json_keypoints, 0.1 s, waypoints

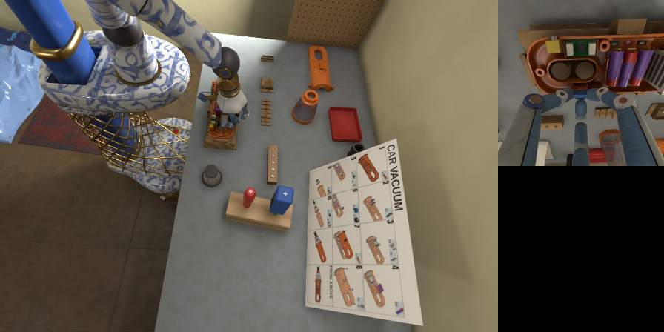R 422 -181 856, 13 3 -99, 52 85 9, 13, tips 0 -21 146, 16 9 146, -4 2 141. Base. Camera 433 -708 1582, 6 44 -90, 100 4 8
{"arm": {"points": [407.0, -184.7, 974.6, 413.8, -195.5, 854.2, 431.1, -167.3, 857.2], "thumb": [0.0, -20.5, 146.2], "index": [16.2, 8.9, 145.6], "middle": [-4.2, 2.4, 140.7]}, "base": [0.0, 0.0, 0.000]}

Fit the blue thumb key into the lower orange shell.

{"arm": {"points": [407.0, -184.2, 972.8, 412.5, -197.0, 852.2, 432.2, -165.1, 855.6], "thumb": [0.0, -22.4, 146.2], "index": [18.2, 9.9, 145.6], "middle": [-7.3, 4.5, 140.7]}, "base": [0.1, 0.5, 0.000]}
